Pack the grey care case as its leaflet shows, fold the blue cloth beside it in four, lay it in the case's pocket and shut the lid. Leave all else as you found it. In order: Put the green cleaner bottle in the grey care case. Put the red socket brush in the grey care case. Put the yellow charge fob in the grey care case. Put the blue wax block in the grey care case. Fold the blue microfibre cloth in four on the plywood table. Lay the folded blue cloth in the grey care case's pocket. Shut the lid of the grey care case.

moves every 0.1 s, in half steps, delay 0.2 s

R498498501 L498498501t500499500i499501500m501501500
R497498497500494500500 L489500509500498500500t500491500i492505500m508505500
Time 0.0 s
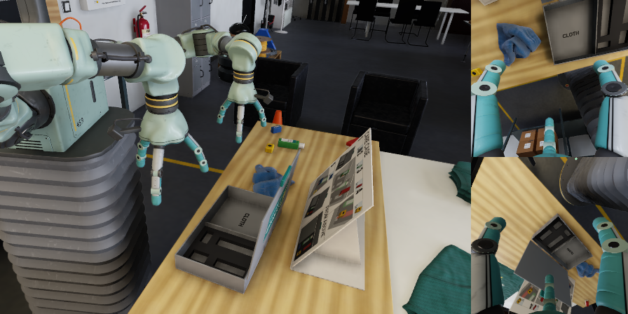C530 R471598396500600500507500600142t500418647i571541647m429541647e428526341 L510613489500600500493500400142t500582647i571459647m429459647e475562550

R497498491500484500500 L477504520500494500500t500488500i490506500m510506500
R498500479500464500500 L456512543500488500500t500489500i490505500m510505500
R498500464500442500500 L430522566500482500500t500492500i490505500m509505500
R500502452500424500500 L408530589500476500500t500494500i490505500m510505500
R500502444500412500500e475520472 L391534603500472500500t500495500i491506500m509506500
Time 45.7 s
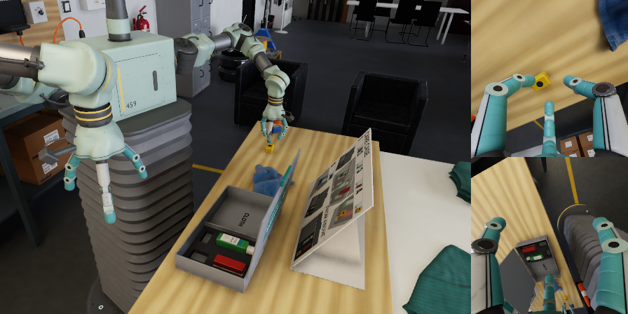C530 R444599383500600500464500593142t500418647i571541647m429541647e374530376 L545660570500600500469500405053t500534647i530483646m470482647e506569618

hold
hold
L498496501500500500500
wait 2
L496512501e502512501
L494530500e510516495
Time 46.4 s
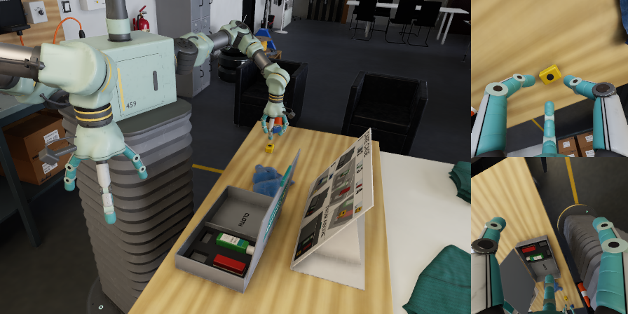C530 R444599382500600500464500593142t500418647i571541647m429541647e374530376 L547660576500600500472500404053t500534647i530483646m470482647e502567620

L490550499
L490560499
L490562499
L494556498
L496544499
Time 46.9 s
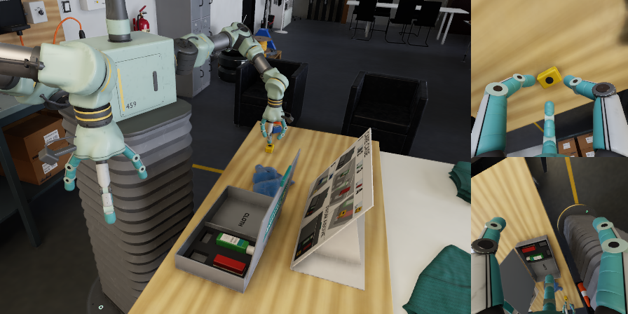C530 R444599383500600500464500593142t500418647i571541647m429541647e374531376 L546667576500600500472500404053t500534647i530483646m470482647e504570619

L496532501
L496520501
L496508499498500499500
L498502499
hold
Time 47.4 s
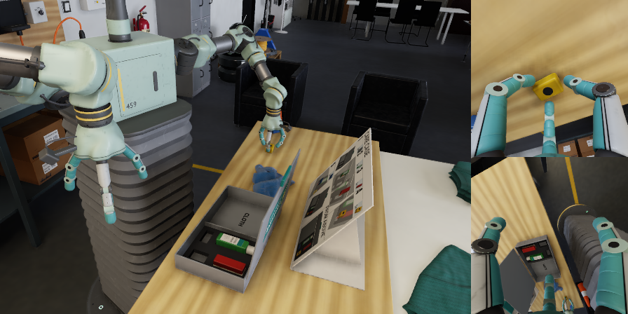C530 R444599383500600500464500593142t500418647i571541647m429541647e374530376 L545676576500600500472500404053t500534647i530483646m470482647e508572616

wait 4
L496496499
hold
hold
hold
L498498499t500496500i497501500m504502500
Lt500488500i490505500m510506500
Lt500488500m510506500
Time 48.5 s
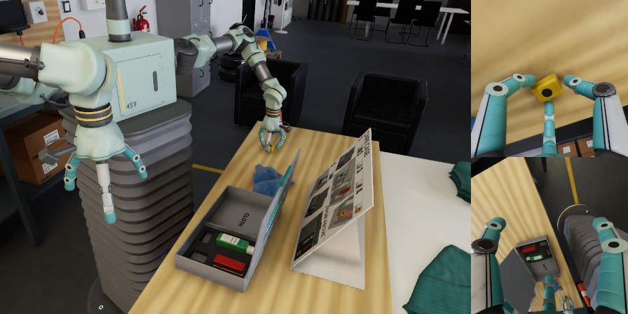C530 R444599383500600500464500593142t500418647i571541647m429541647e374531376 L545676576500600499472499404053t500534647i530483646m470482647e508572616

Lt500488500i490506500m511506500
Lt500499499i498501500m501501499
Lt500497498i496503498m505503497
Lt500493496i491505495m510506495
Lt500491496i489506495m512507495
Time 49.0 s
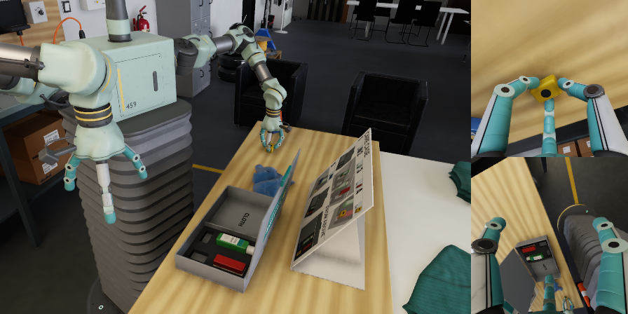C530 R444599382500600500464500593142t500418647i571541647m429541647e374530376 L545676576500600499472499404035t500524648i523486647m478487648e508572616

hold
hold
L496486499
L495472496m511506495
L492452485500496500500
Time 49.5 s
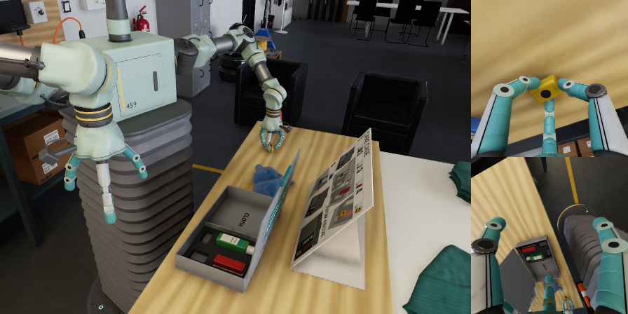C530 R444599383500600500464500593142t500418647i571541647m429541647e374531376 L545676576500600499472499404033t500523646i522487646m478488646e508572616

L484438464500494500500
L472432429500488500500
L461430396500484500500
L452434370498480499500
L446436356498478499500
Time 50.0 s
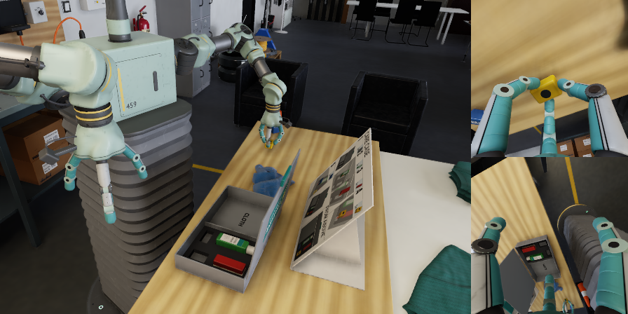C530 R444599383500600500464500593142t500418647i571541647m429541647e374530376 L543668571500600499475499403033t500523646i522487646m478488646e506570617

L444438349498476499500
L442438346498476499500
L442444346496474499500e598534406
L442452346496474499500e603532387
L441466344496474499500e607538361
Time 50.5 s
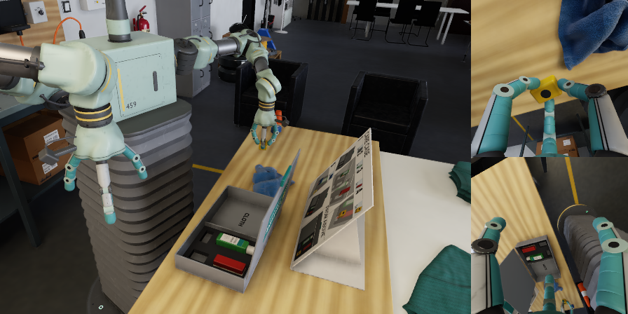C530 R444599382500600500464500593142t500418647i571541647m429541647e374530376 L534656544500600499489499401033t500523646i522487646m479488646e517575610

L441482344498474501500e605540342
L440496340496472501500e594552324
L438506339496470501500e580554313
L436512338496470501500
L436514338496470501500
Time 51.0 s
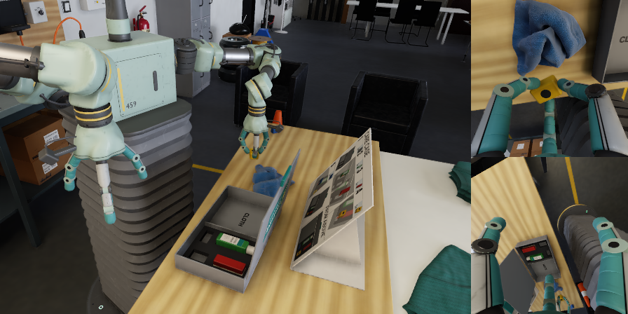C530 R444599382500600500464500593142t500418647i571541647m429541647e374530376 L523651514501600497506497400033t500523646i522487646m479488646e536583584

L436514338496472501500
L436514338496470501500
L436514338494466500500
L436512338493460502500
L434508340491450503500
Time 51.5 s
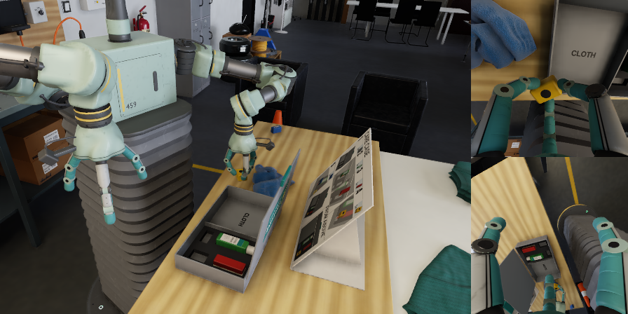C530 R444600382500600500464500593142t500418647i571541647m429541647e374530376 L512654482501600495526495404033t500523646i522487646m479488646e545593546

L433504342491440503500i489505495m511505495
L431500341488430505500e445518343
L431500343488426505500e440496346
L433498344488424507500e434484352
L434500348488424507500e429482363
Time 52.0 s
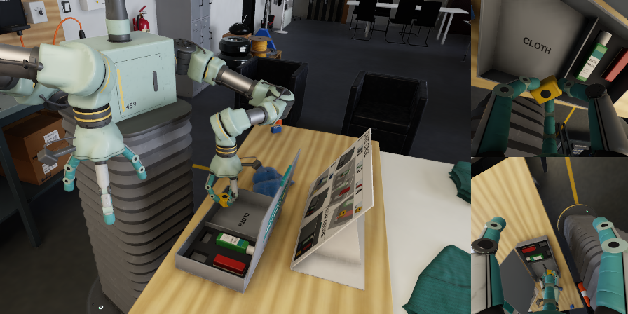C530 R444600382500600500464500593142t500418647i571541647m429541647e374530376 L499656450502600491557491418033t500523646i522487646m479487646e539601513

L441508365489432507500e429490384
L450518389489442507500e436494407
L466524425492460506500e452504439
L481526459
L493518483
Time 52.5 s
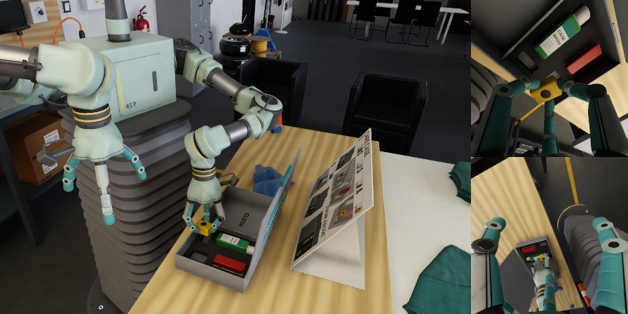C530 R444600382500600500464500593142t500418647i571541647m429541647e374530376 L487657421504599486588490454033t500523646i522487646m478487646e526598487

L497510497498496499500
hold
hold
hold
hold
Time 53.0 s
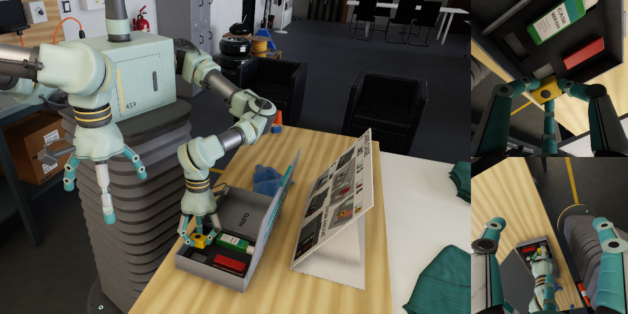C530 R444599382500600500464500593142t500418647i571541647m429541647e374530376 L485661415504599484593490464033t500523646i522487646m478487646e522600483

hold
L501496504
L503496505
hold
hold
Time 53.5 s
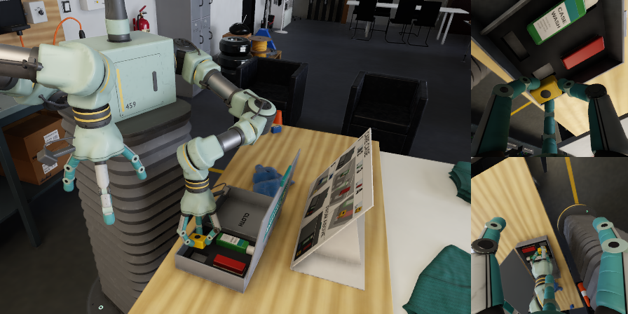C530 R444600382500600500464500593142t500418647i571541647m429541647e374530376 L485661415504599484593490464033t500523646i522487646m478487646e522600483

hold
L499514504
L499530504
L499546504498502499500e493524504
L499550502e493518502
L499546502e494514500
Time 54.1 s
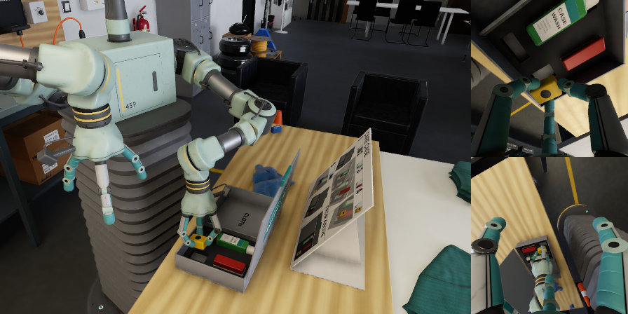C530 R444600382500600500464500593142t500418647i571541647m429541647e374530376 L485663415504599484593490464033t500523646i522487646m478487646e522601483

L499536502
L499522504
L499510504
L498502508t500493498m512504496
L497500510
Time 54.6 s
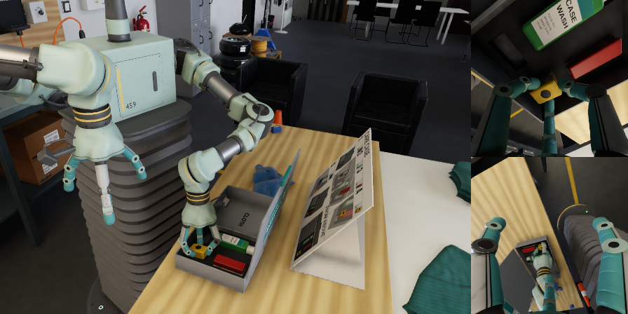C530 R444600382500600500464500593142t500418647i571541647m429541647e374530376 L485671415504598483592490463033t500523646i522487646m478487646e521604484

L496500507508500502500
L498502501515500505500
L499504498523500507500
L499506496525500508500
L499510498521500506500
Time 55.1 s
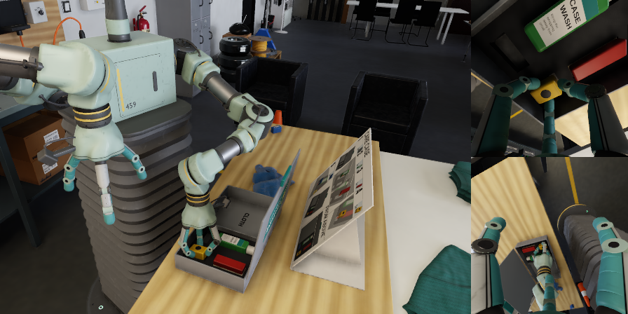C530 R444600382500600500464500593142t500418647i571541647m429541647e374530376 L485672416504599486593491463033t500523646i522487646m478487646e520604483

L499514498515500505500
hold
hold
hold
hold
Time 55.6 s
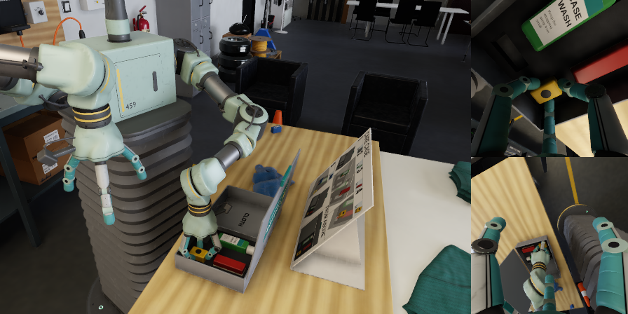C530 R444600382500600500464500593142t500418647i571541647m429541647e374530376 L485675415500600499593499463033t500523646i522487646m479487646e516603478

hold
L499498502
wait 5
Li488504495
hold
hold
hold
hold
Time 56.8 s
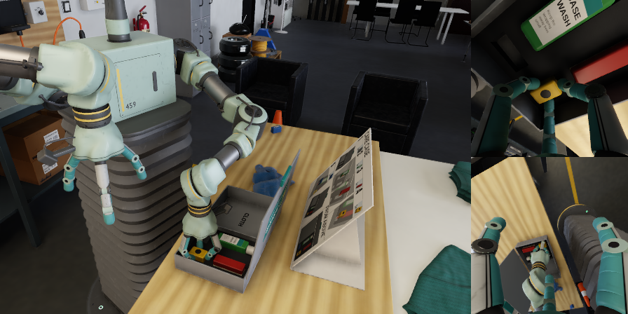C530 R444600382500600500464500593142t500418647i571541647m429541647e374530376 L485675415500600499593500463033t500522646i522486646m479487646e516603478

hold
Lt500495498i490504497m509504497
Lt500498499i496502499m504502499
L499500504t500501500i501500500m499500500
Lt500502500i502499500m498499500
Lt500503500i502498500m497498500
Lt500504500i503498500m496497500
Lt500511500i508495500m492495500
Lt500512500i509495500m491495500
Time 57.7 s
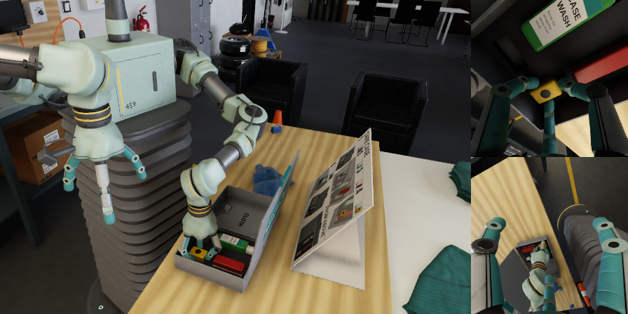C530 R444600382500600500464500593142t500418647i571541647m429541647e374530376 L485675415500600499593500463037t500525646i524486646m477486646e516603478

L499500502t500510501i509495501m490496501
Lt500507501i508496501m491496501
Lm492497501
L499488502t500502500i502499501m497500500
L501472502t500497500i495503500m503503499
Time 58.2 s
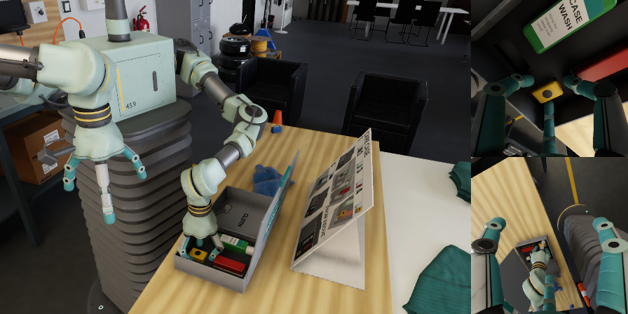C530 R444599382500600500464500593142t500418647i571541647m429541647e374530376 L485675415500600499593500463054t500534646i532481646m472483646e516603478

L507454512501504498500t500493498i490506498m508506497
L516440530501508498500t500491498i488507497m511507497
L533442564500516500500t500502501i500500501m496498502
L550452597500522500500m492495503
L566466627500530500500
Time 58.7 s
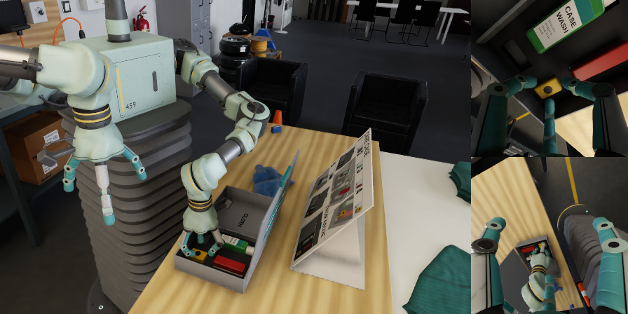C530 R444600382500600500464500593142t500418647i571541647m429541647e374530376 L486670416500600499592500461040t500529645i525485644m478488644e518599479

L574474642500534500500
L577478651502536501500
L578480654502536501500
L575484657502534501500
L573484658502528501500
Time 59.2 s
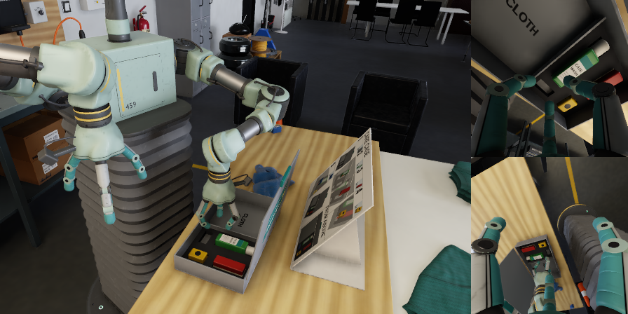C530 R444599382500600500464500593142t500418647i571541647m429541647e374530376 L498663438500600499583499445052t500534647i529483647m471483647e535593498

L568488661502522501500
L563490664502516501500
L560492665500514500500
L559492664500510500500
L557492664500510500500
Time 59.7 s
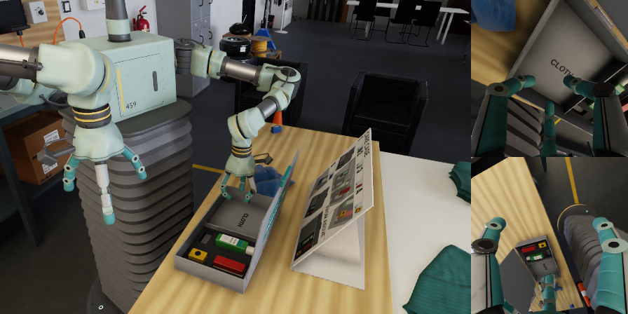C530 R444600382500600500464500593142t500418647i571541647m429541647e374530376 L512660468500600499572500430052t500534647i529483647m470483647e546587529

L556492666502510501500
L557492664502510499500
L557492664502510499500
L557494664502510499500
L557494664500510500500
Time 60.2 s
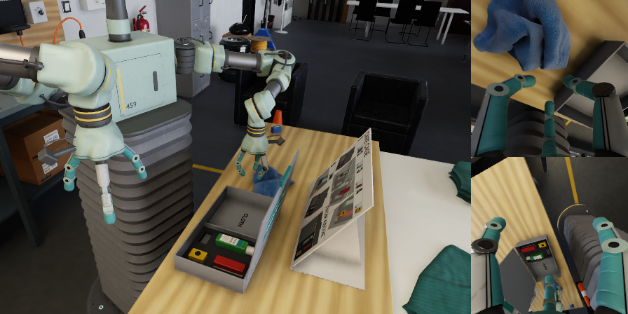C530 R444599382500600500464500593142t500418647i571541647m429541647e374530376 L524659500500600499566500425052t500534647i529483647m470483647e544582565

L557494664500510500500
L557492664500510500500
L554492665500510500500
L554494665502510499500
L550496666502510499500
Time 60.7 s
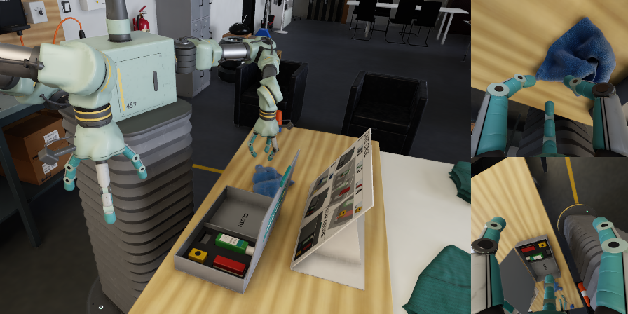C530 R444599382500600500464500593142t500418647i571541647m429541647e374530376 L536658532500600500561500421052t500534647i529483647m470483647e527577598

L545498668502510499500e397492577
L540498669500512500500e402496568
L538498671500512500500e412496557
L536500668500512500500e424494544
L536500668501512498500e442492532
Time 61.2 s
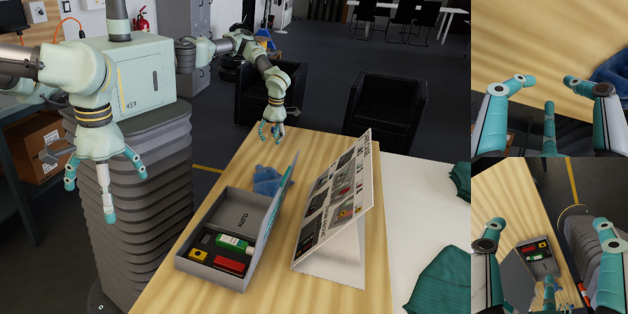C530 R444600382500600500464500593142t500418647i571541647m429541647e374530376 L546658564500600500556500417052t500534647i529483647m470483647e507575617

L536500668502512499500e451494523
L536500670502512499500e466496517
L535498666501512498500e483498509
L532498656500510500500e493498502
L525498631500508500500e502500499
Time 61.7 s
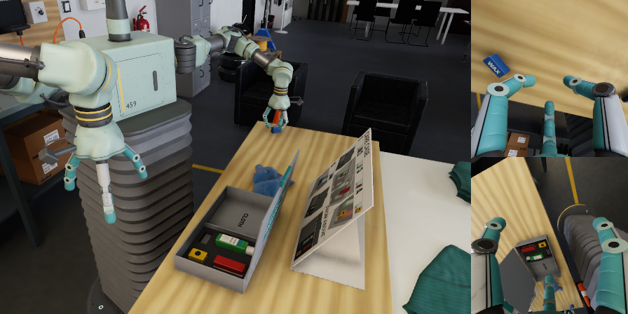C530 R444599383500600500464500593142t500418647i571541647m429541647e374530376 L554659597500600500549500413052t500534647i529483647m470483647e494574624

L520498598502508499500
L511498560
hold
hold
hold
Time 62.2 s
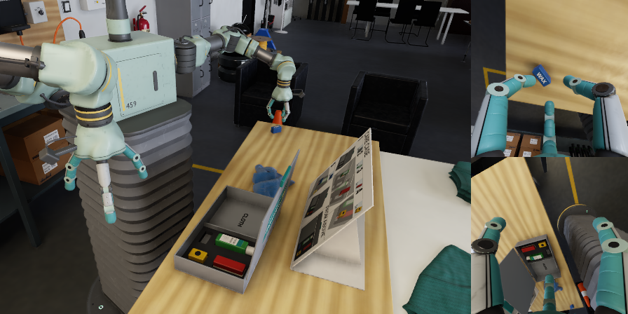C530 R444599383500600500464500593142t500418647i571541647m429541647e374530376 L559659621500600500544500410052t500534647i529483647m470483647e494573624

L498496501
hold
Lt500495500i504497500m496498500
Lt500497501
Lt500497501i505497500m496498500
Lt500497501i505498500m496498500
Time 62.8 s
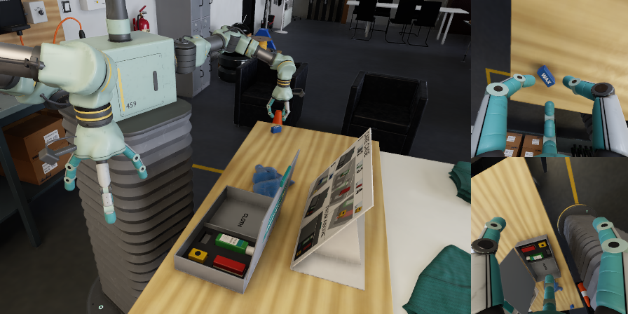C530 R444599383500600500464500593142t500418647i571541647m429541647e374530376 L559659622500600501544500410053t500531647i531482647m469482647e494573624

Lt500496501i505498500m496498500
Lt500495500i505498500m496497500
Lt500494500i503498500m496498500
Lt500494499
Lt500494499
